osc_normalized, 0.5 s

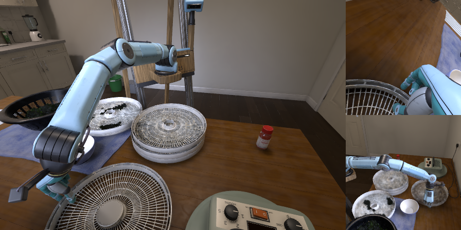R 715 -690 26, 12 13 -98, -68 -71 -18, 19, tips 15 23 124, 15 71 126, 6 43 74, -10 40 66, -21 39 59. Camera 1125 -535 500, -73 42 -54, 51 86 -2

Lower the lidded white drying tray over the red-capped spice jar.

[0.004, 0.004, -0.026, 0.000, 0.000, 0.000, 1.00, 0.012, 0.121, -0.031, 0.020, -0.129, -0.037, -0.001, -0.001, -0.012, 0.000, 0.000, -0.013, -0.002, 0.004, -0.012]
